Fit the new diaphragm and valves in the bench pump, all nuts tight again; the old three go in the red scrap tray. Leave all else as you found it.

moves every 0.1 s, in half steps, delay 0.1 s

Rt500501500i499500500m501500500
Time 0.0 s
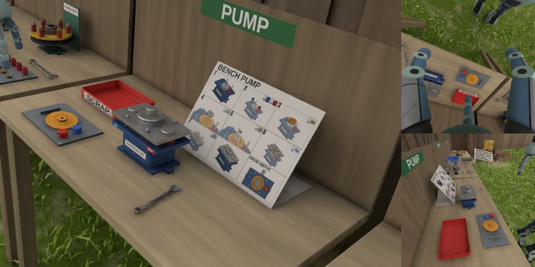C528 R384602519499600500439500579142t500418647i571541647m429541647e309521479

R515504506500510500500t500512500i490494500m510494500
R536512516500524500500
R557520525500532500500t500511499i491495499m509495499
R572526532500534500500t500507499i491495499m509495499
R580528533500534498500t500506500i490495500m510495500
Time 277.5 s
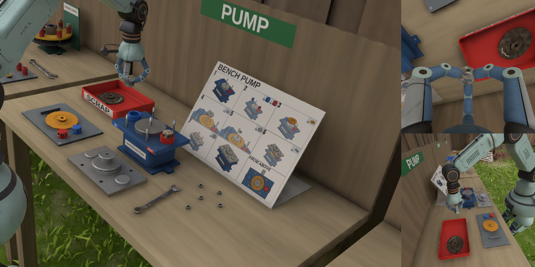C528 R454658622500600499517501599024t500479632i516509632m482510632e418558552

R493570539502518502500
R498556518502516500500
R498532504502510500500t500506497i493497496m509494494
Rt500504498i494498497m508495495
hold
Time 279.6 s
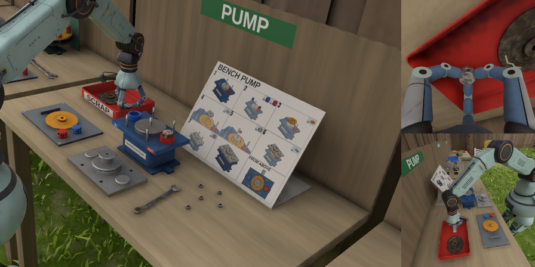C528 R452683626500600500528500596025t500479632i516510632m482510632e421572560

Rt500499500i501500500m499500500
Rt500497500i503502500m497501500
Rt500495500i504503500m496502500
Rt500493500i508505500m494504499
Rt500495501i506503501m495503500
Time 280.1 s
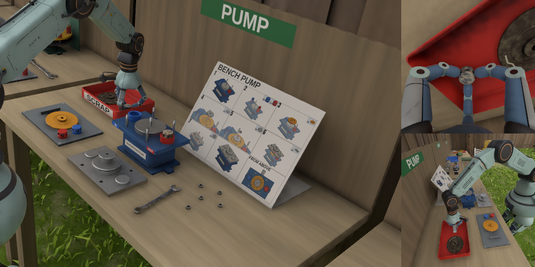C528 R452683626500600500528500596038t500472632i522513632m477513632e421572560

Rt500498501m497502500
R500498500
R500486500
R500472500
R500464498500498500500
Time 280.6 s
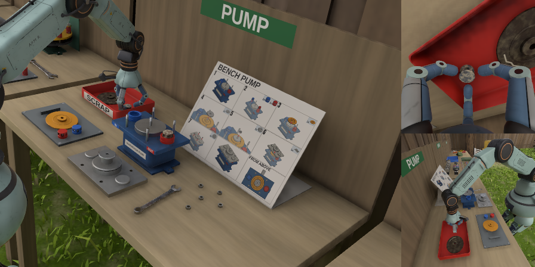C528 R452680626500600500528500596041t500471633i524514633m475514632e420570559

R502460496500496500500
R503446492500492500500
R506434485500488500500
R514426466500488500500
R524424447500488500500
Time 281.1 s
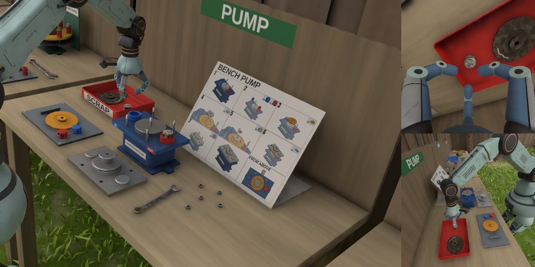C528 R454664622500600501520499598041t500471633i524514633m475514632e419560553

R532434432498488500500
R535446421498488500500
R538460415500488500500
R542468410500486500500
R541476408498486500500
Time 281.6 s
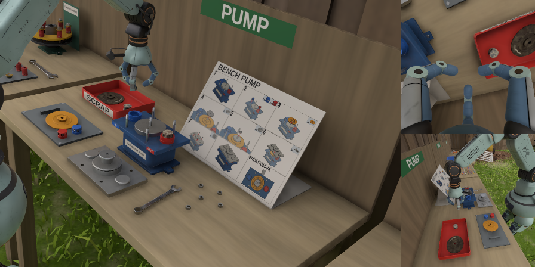C528 R464651601500600501508499600041t500471633i524514633m475514632e419546538

R541482406498488500500
R541488406498488500500
R543492406498488498500
R543496404498488498500
R543498406498488500500
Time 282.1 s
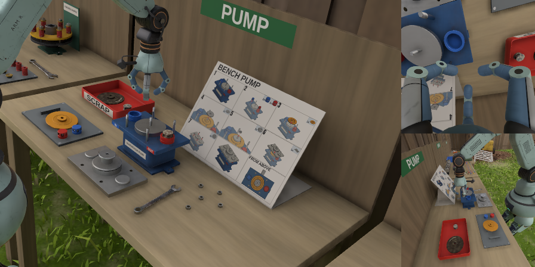C528 R476648575500600501497499600041t500471633i524514633m475514632e421539524

R543498404498488500500
R543500404498488500500
R543502406498486500500
R541502408498488498500
R538512413500488498500
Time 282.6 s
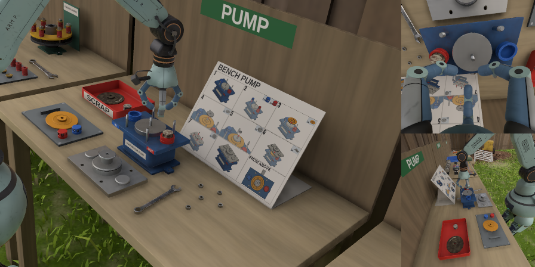C528 R489648547500600501484499599041t500471633i524514633m475514632e424536514

R533524425500488500500
R523536453498490500500
R510542481498492498500
R502536496
R500526500
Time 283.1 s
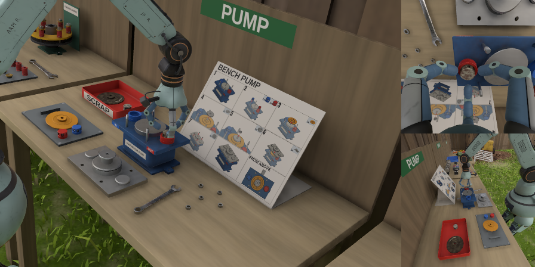C528 R493656538500600500476500597041t500471633i524514633m475514632e430539512

R500514500
hold
hold
hold
Rt500507500i495497500m504498500
hold
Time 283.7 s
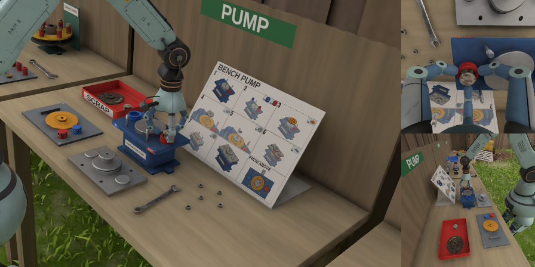C528 R493658538500600500477500597037t500474633i523513633m476514632e430539513

Rm504498500
Rt500504500i495497500m504497500
Ri499500500m504497500
Rm504497500
Rt500500498i496498497m503499498
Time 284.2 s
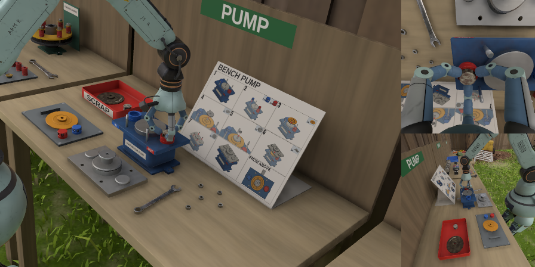C528 R493658538500600500477500597028t500479633i519511633m481511633e430539513

Rt500502497i494496496m505497496
Ri495497497m504497497
R500500500t500504498i495497498m505497497
Ri494497498m506496497
Rt500505498i493496497m507496497
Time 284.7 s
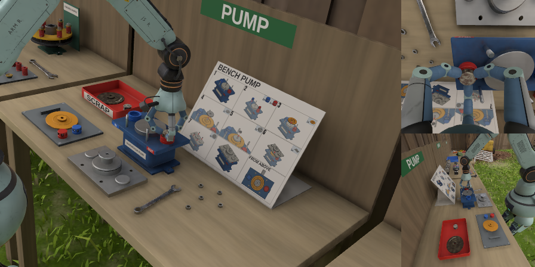C528 R493658538500600500477500597026t500479632i517510632m481511632e430539513

hold
R500494500
R500482500
R500472500500502500500m506495496
R500468500500504502500
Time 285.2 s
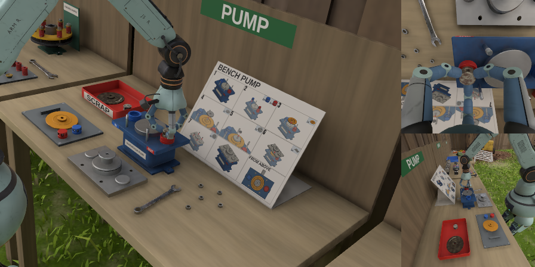C528 R493655538500600500477500597025t500479632i516509632m482511632e429538512

R495462509500508500500
R487458526500510500500
R476466549500512500500
R463484577500512500500
R455496594500512502500
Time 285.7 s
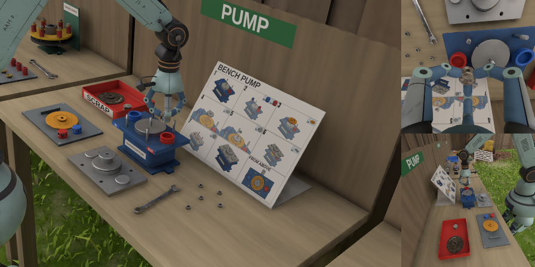C528 R488646549501600500486500599025t500479632i516509632m481510632e423536514

R452500601500512502500
R454500600502512500500t500506497i494495496m508495495
R451500599502512500500i493495495m509494494
R451500599502512500500t500507496i492494495m510494494
R451500599500512502500
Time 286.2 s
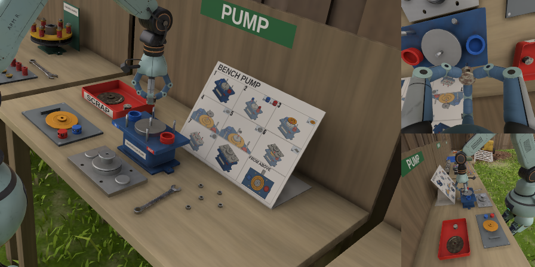C528 R474646575501600500498500600025t500479632i516509631m482510632e420538524

R453500598500510502500t500506497i493495496m508494496
R453500598502510500500t500507496i492495495m508494495
R453504598502512500500t500506497i493495496m507494496
R451506599502512502500t500507496i492495495m509494494
R452510601502512502500i492494495m509493494
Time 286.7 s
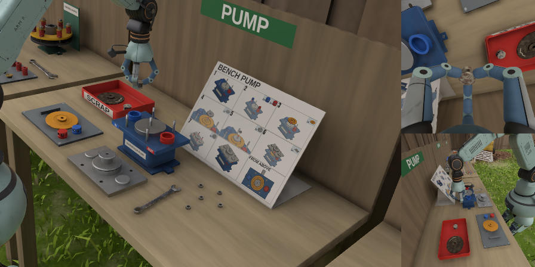C528 R461647602500600499509500600025t500479632i516509631m482510632e417545538

R455516596502512500500
R457526592502512500500
R456540590502512500500
R461556581502512500500i493495496m508494495
R470570566502512500500i492494495m509493494
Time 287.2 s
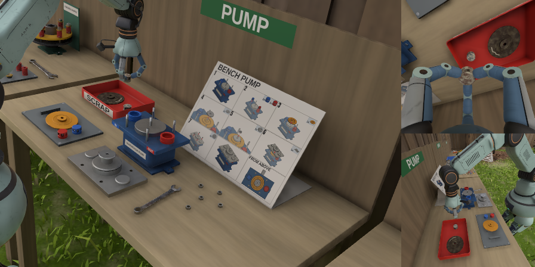C528 R448658628500600500521500598025t500479632i516509632m481510632e415559554

R481574543502512500500
R489568524502512502500
R497546508502508502500
R500520502t500506497i494495496m507494496
R500504500t500505497i496496497m506495496
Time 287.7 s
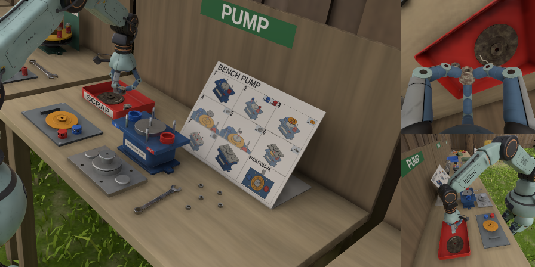C528 R446670633500600500528500596025t500478632i516508632m481509632e416568561

hold
hold
R500526500
R500552500
R502554500
R502538500500500498500
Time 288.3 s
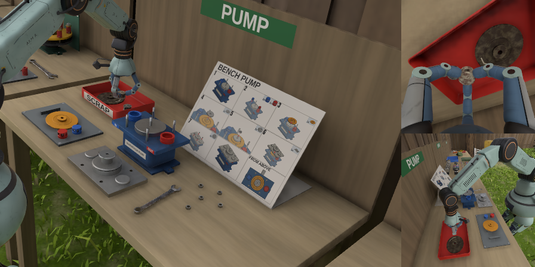C528 R445679633500600500528500596025t500478632i517508632m481509632e417572563

R500526500
R498520500
R500512500
hold
hold
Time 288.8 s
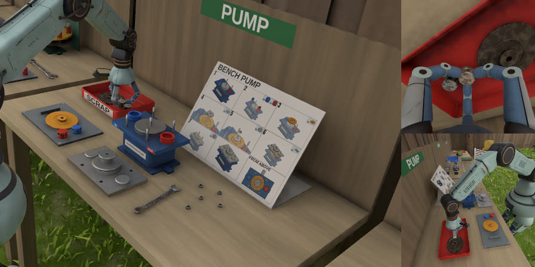C528 R446683633500600500528500596025t500478632i517508632m481509632e417575564

hold
Rt500503499i498498499m503497499
Rt500501500i499500500m501500500
Rt500498500i502501500m498501500
Rt500496500i504502500m496502500
Rt500493500i508504499m494503499
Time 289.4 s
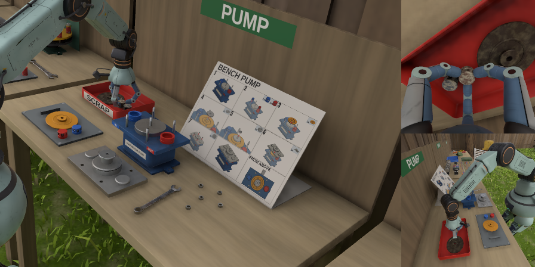C528 R446683633500600500528500596029t500476633i518509632m479510632e417575564

Rt500494500i507505500m495504500
Rt500497500m497503500
Ri502502501
R500492500
R500478500
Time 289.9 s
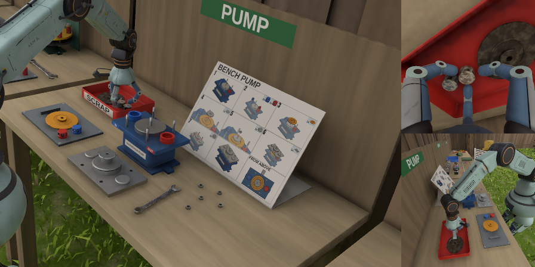C528 R446682633500600500528500596042t500471633i525514632m475514632e417574564

R500468500
R500466498500496500500
R494466487500490500500
R484462470500486500500
R473470447498482500500
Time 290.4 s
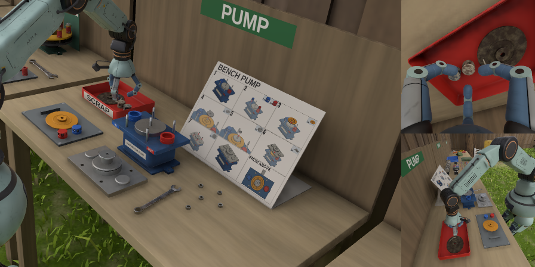C528 R443672628501600501520499598042t500471633i525514632m475514632e415566559

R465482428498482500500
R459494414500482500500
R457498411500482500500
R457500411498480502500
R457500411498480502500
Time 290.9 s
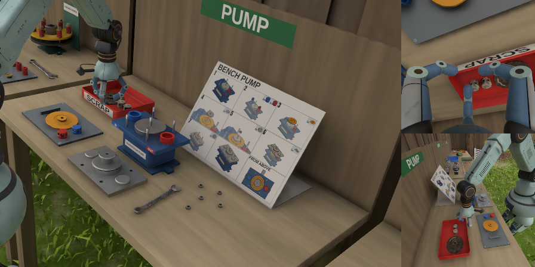C528 R433671605500600501502499600042t500471633i525514632m475514632e410549547

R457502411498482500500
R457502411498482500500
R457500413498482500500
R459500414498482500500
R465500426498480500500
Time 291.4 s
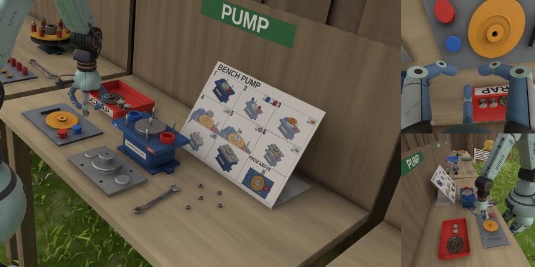C528 R422671581501600501485499599042t500471633i525514632m475514632e405537534

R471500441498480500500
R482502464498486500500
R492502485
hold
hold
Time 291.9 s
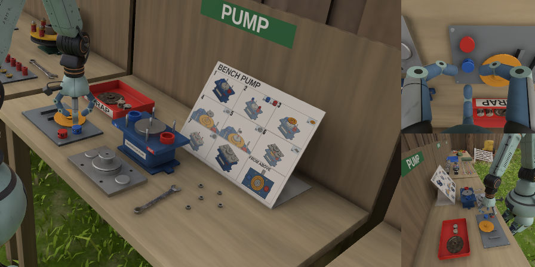C528 R418671574501600500477500597042t500471633i525514632m475514632e403534530

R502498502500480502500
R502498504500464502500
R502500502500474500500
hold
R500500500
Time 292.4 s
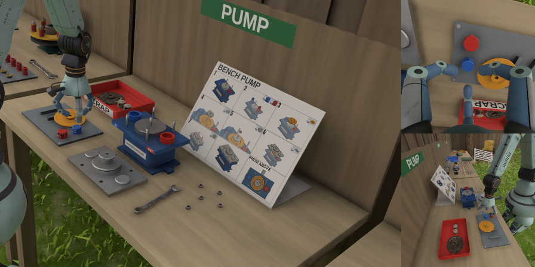C528 R419671574500600500460500592042t500471633i525514632m475514632e403534530

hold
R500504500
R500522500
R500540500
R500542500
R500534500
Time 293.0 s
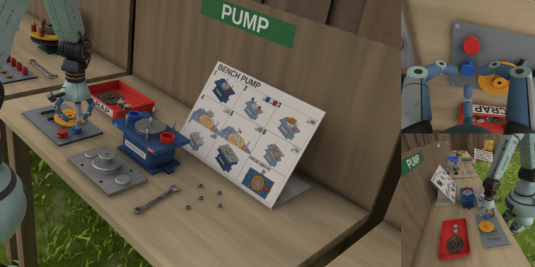C528 R419678574500600500460500592042t500471633i525514632m475514632e406538535

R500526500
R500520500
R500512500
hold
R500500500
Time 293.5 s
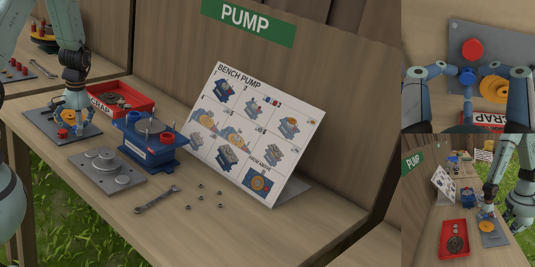C528 R419682574500600500461500592042t500471633i525514632m475514632e407540538

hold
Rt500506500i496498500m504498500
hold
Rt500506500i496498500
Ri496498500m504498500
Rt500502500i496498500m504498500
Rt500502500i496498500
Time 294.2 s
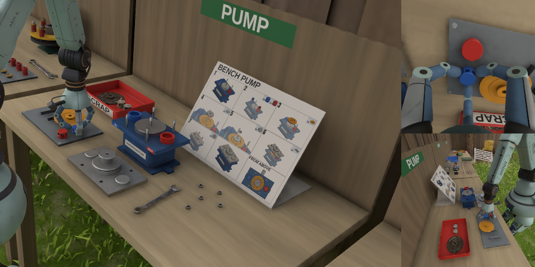C528 R419682574500600500461500592030t500478633i520511633m480511632e407540538

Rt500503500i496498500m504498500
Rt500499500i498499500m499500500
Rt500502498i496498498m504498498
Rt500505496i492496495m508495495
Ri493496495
